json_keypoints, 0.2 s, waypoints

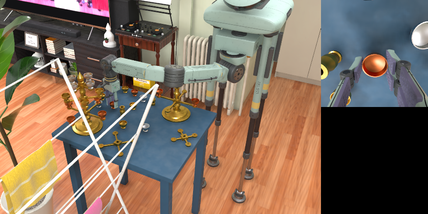R 539 -543 41, 0 0 -100, -34 -94 0, 39. Base. Camera 1770 406 1044, -73 -39 -56, -47 88 0
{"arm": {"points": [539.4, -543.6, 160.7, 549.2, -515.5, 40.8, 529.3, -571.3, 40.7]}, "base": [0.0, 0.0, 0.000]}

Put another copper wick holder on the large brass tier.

{"arm": {"points": [537.8, -521.5, 198.8, 546.2, -497.9, 78.7, 529.4, -545.1, 78.8]}, "base": [0.0, 0.1, 0.000]}
